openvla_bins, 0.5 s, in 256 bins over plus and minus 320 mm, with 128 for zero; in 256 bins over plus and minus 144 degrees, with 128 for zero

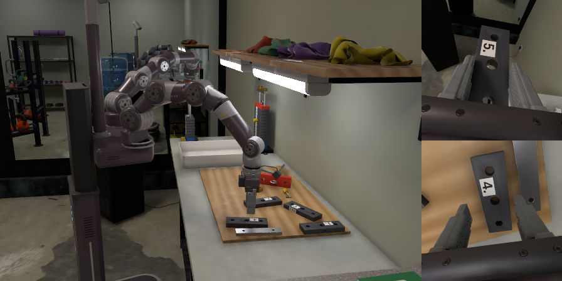R 143 237 1335, -2 96 27, -5 27 -96, 62. L -134 -422 2359, -14 27 95, 99 -2 15, 50. Base. Camera 662, 0 -97 -26

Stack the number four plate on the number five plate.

129 137 130 128 129 128 168 128 128 128 128 128 128 107 128 128 128
